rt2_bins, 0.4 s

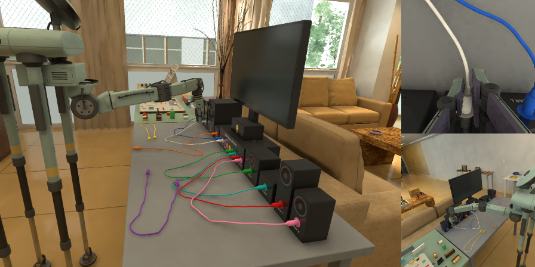R 841 376 54, 13 1 -99, -4 100 1, 9. Base. Camera 471 -1158 487, 23 92 -32, 97 -23 4

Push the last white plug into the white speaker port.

0 117 132 128 128 129 127 199 128 128 128
